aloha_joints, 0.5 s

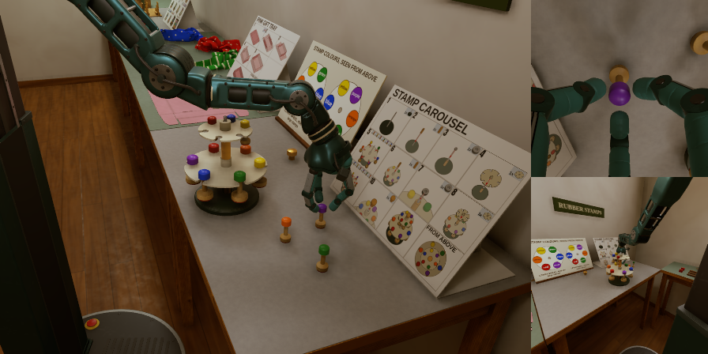R joints 7 33 56 -12 -51 -162, 617 -83 924, -1 0 -100, -93 36 1, 29, tips 0 -23 152, 20 11 153, -20 11 152. Torso joints 828. Base. Camera 452 -903 1451, 4 87 -49, 100 -3 2
[0.120, 0.578, 0.972, -0.203, -0.887, -2.826, 0.20, 0.000, -0.023, 0.152, 0.020, 0.011, 0.153, -0.020, 0.011, 0.152, 0.828, 0.000, 0.000, 0.000]

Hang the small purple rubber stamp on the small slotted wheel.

[0.120, 0.584, 0.937, -0.210, -0.855, -2.817, 0.10, 0.000, -0.015, 0.151, 0.011, 0.006, 0.151, -0.012, 0.007, 0.151, 0.828, 0.000, 0.000, 0.000]
